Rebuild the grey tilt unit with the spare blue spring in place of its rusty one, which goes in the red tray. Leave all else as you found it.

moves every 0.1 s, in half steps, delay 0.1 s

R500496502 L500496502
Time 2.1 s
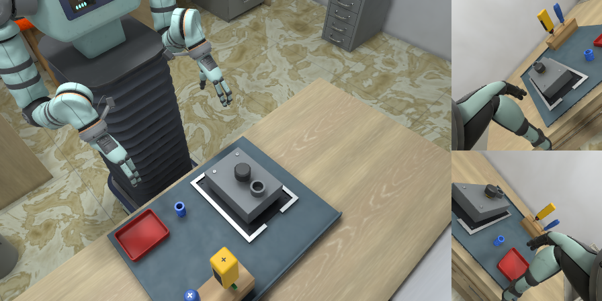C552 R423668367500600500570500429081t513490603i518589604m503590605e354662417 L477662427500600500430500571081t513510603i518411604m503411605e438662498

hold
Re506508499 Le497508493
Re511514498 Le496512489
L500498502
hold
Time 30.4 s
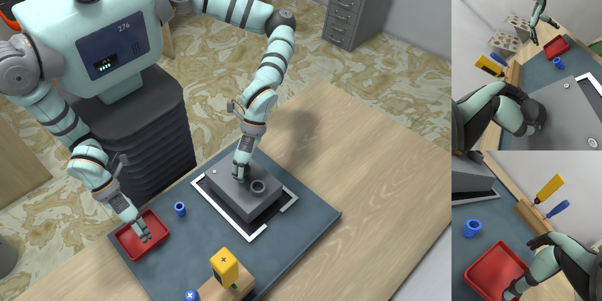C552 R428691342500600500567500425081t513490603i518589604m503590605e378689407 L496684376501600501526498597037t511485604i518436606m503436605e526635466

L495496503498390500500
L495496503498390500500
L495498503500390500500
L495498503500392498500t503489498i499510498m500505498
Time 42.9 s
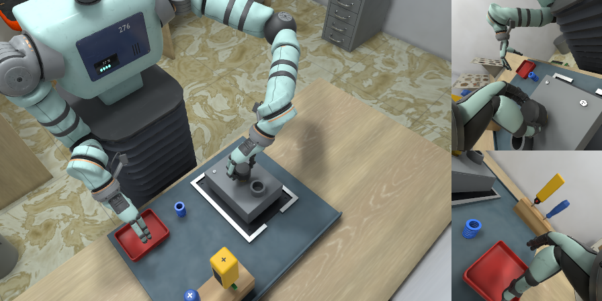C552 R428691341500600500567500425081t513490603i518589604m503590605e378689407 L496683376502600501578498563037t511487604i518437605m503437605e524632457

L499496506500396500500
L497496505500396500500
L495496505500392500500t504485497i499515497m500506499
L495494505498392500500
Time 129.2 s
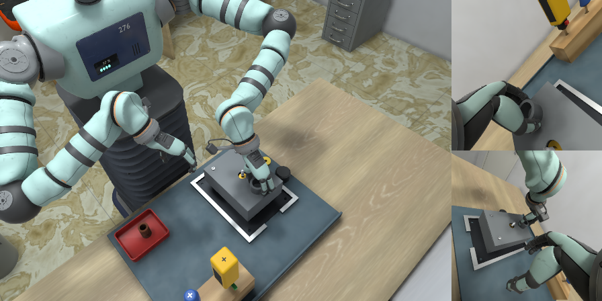C552 R456668372500600500594500466062t513502605i517576605m504577605e378646335 L505687365499600502434497575032t513483604i518438605m503438605e522623447

L500502502
hold
L499496504502498500500
Le499494496
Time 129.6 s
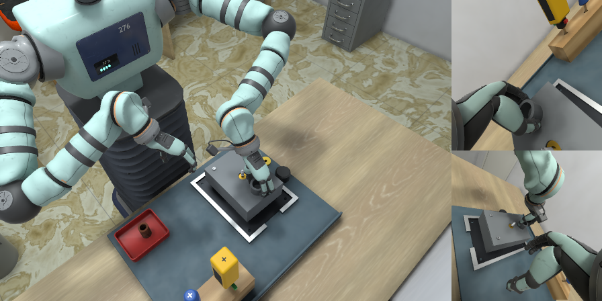C552 R456668372500600500594500466062t513502605i517576605m504577605e378646335 L505688365498600502434497575032t513483604i518439605m503438605e522624447

hold
hold
hold
hold
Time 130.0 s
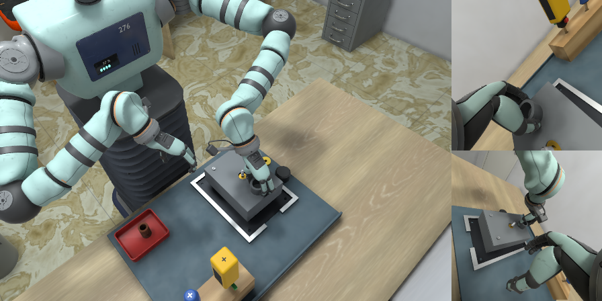C552 R456668372500600500594500466062t513502605i517576605m504577605e378646335 L505688365498600503433497574032t513483604i518439605m503438605e522623447

hold
L500496500
L500496500500498500500
hold
hold
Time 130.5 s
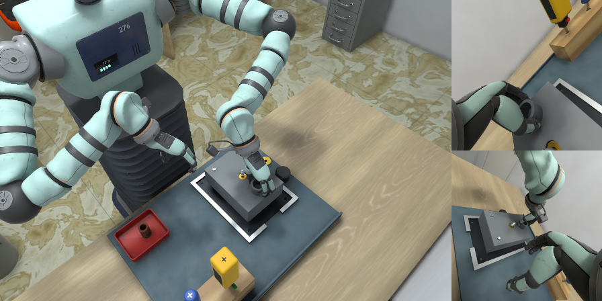C552 R456668372500600500594500466062t513502605i517576605m504577605e378646335 L506688365499600503433497574032t513483604i518439605m503438605e522623447

L498498502
L498500502
L500500502
L500500502
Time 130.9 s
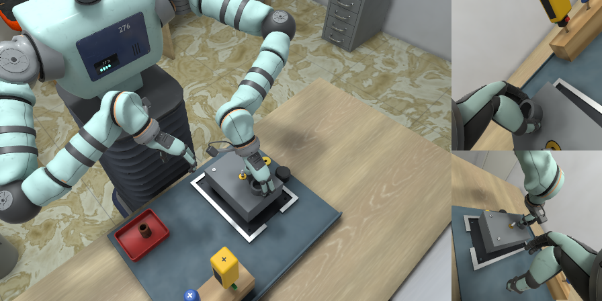C552 R456668372500600500594500466062t513502605i517576605m504577605e378646335 L506688365499600503433497574032t513483604i518439605m503438605e522624447

L497500503
L497500503
hold
hold
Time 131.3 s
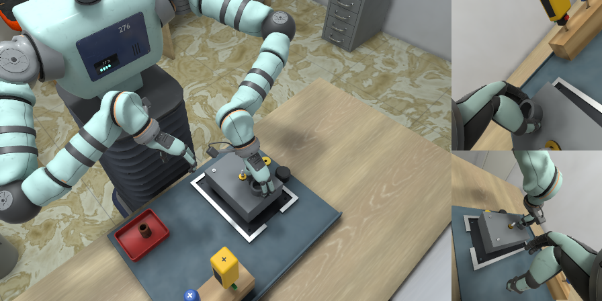C552 R456668372500600500594500466062t513502605i517576605m504577605e378646335 L506689365499600503433497574032t513483604i518439605m503438605e522624447

L498496502
hold
hold
hold
hold
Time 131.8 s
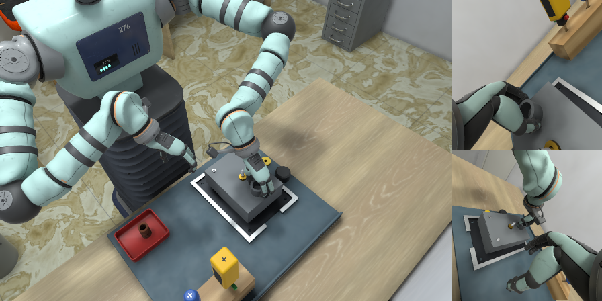C552 R456668372500600500594500466062t513502605i517576605m504577605e378646335 L505689365499600503433497574032t513483604i518439605m503438605e522625447

hold
hold
hold
R508486481500504500500 L500498500500498498500
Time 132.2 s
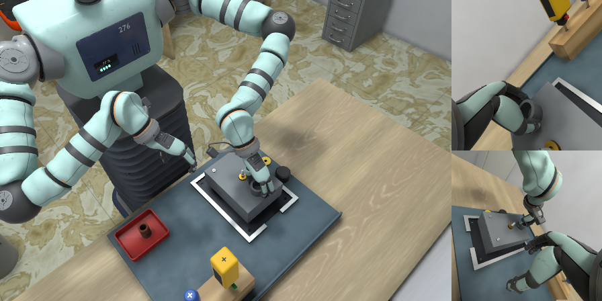C552 R456668372500600500594500466062t513502605i517576605m504577605e378646335 L505689365499600503433497574032t513483604i518439605m503438605e522625447

R520476457500510500500 L498500500
R528466437500514500500
R535460424500518498500 L498500502t501477493i500515496m500507498
R536456420498520498500 Lt500492498i500505499m500503499
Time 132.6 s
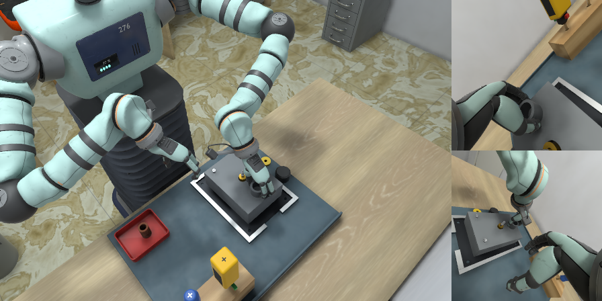C552 R460664363500600501592500460062t513502605i517576605m504577605e379642333 L505690365500600503432498573032t513483604i518439605m503438605e521625446

R536456418498520500500 Lt500501500i500499500m500499500
R538456418498518500500 Lt500501500i499499500m500499500
R539456416498518500500 Lt500501500i500498500m500498500
R539462414498520500500 Lt500501500i500498500m500498500
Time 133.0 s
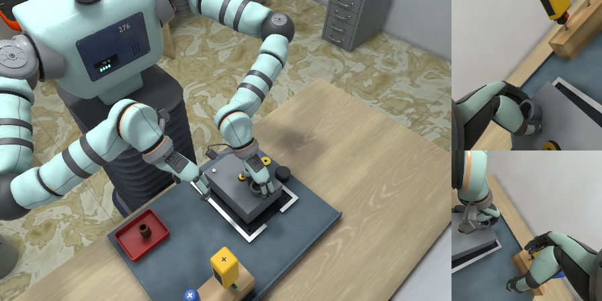C552 R469655344500600501585500447062t513502605i517576605m504577605e382634331 L505690365500600503432498573036t512485604i518437605m503437605e521625446

R539468414498520500500 Lt500506500i500494500m500494500
R539476414498520500500 Lt501512500i500490500m500490500
R539484414498518498500 Lt500509500i500493500m500492500
R536492420498516498500 Lt500504500m500496500
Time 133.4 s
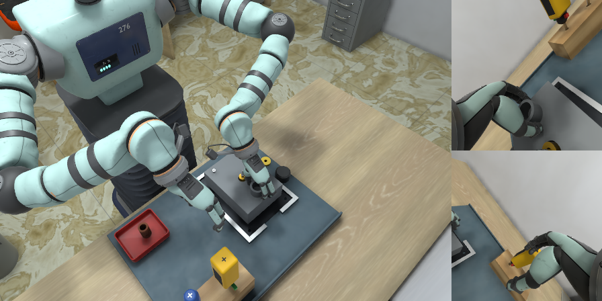C552 R478648324500600501576501435062t513502605i517576605m504577605e389628331 L505690365499600503432497573047t512490605i518431605m503431605e521625446

R531498433496514499500
R523500452496512499500
R515500468498508500500
R508498483
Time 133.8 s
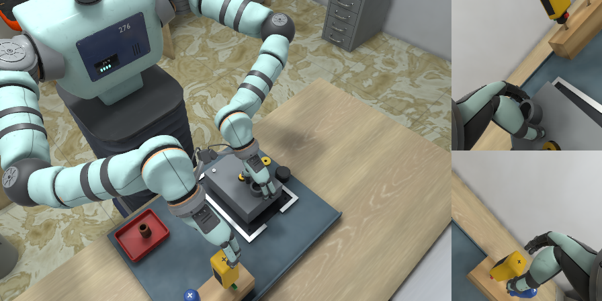C552 R485648309500600501568501427062t513502605i517576605m504577605e397625334 L505690365499600503432497573055t513495605i518428605m503427605e521625446

R503498495
R500498498498502498500
hold
hold
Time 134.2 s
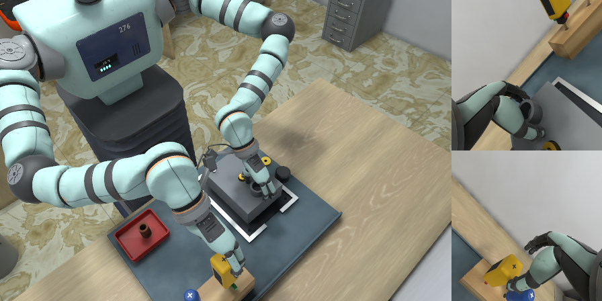C552 R486648306500600500567500426062t513502605i517576605m504577605e399624334 L505690365499600503432497573055t513494605i518428605m503427605e521625446

hold
hold
R497496503
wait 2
R498518502500500502500 L500470502
R498542500t500501500i500499500m500499500 L501444506t500502500i500497500m501498500
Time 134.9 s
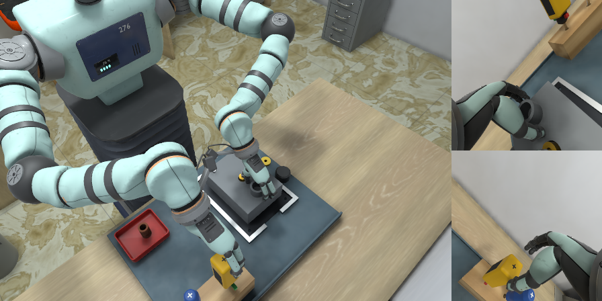C552 R486649306500600500566500425062t513502605i517576605m504577605e399625334 L505690365499600503432497573055t513494605i518428605m503427605e521625446

R498552500t500502500i500498500 L507434526497504503500t500508500i500491500m501492500
R496554499t500509500i500493500m500496500 L514434550494510509500t500513500i500486500m500487501
R497554503t500501500i500499500m500499500 L522454576489514514500t500514498m500486500e536470600
R499550506t500508500i500495500m500496500 L528476596486516515500i500492499
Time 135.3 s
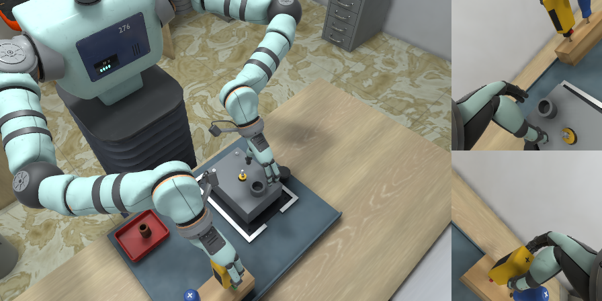C552 R486661305500600500566500425055t513506605i517572605m504574605e398630335 L508676372495600499436498577075t513504605i518416606m504417606e526617454

R499536504t500500499i500498500m500498500 L531486603486518517500t500504499
R500524502t500506500i500492500m500492500 L531488601486518517500
R498512502t500509500i500488500m500488500 L527490590488516516500
Rt500511500i500488500m500488500 L522490576491514514500
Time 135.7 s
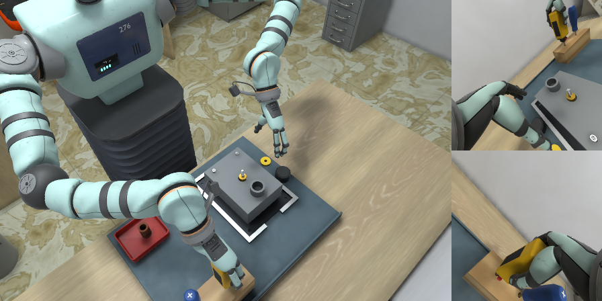C552 R486669305500600500566500425046t513510605i517567605m504569605e397635336 L514673393482598490447499585081t512511603i518411604m504411605e531613484

Rt500498500i500495500m500489500 L518492559492512510500
Rt500510498i500493498m500499499 L511494541494508507500
Rt501523495i500486496m500496498 L506496522
Rt502532490i500481494m500494496
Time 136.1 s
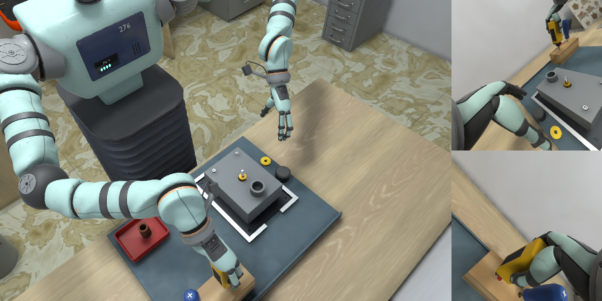C552 R486669305500600499566500425038t513513605i518563605m504563606e397635336 L518672405475596486453501588081t512511603i518411604m504411605e528608501

Rt502530491m500492497
Rt503531490i499478494m500489497 L496496499500500500500
hold
hold
hold
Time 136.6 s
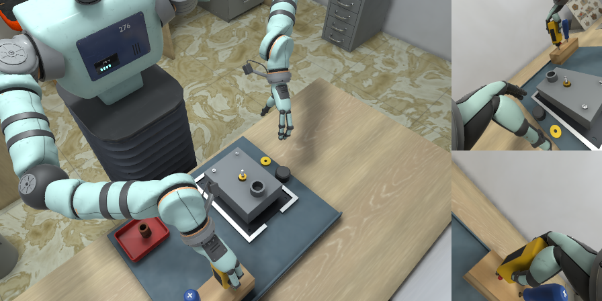C552 R486669305500600500566500425036t513515604i518563605m503564605e397635336 L518672405474596486453500588081t512511603i518411604m504411605e527607502

hold
hold
hold
L496498499
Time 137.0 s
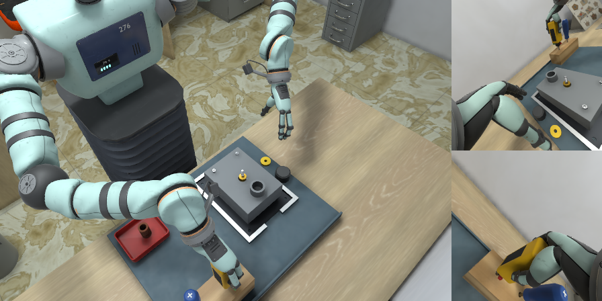C552 R486669305500600500567500425036t513515604i518563605m503564605e397635336 L518672405474596486453500588081t512511603i518411604m504411605e527607502

hold
hold
hold
R498472500
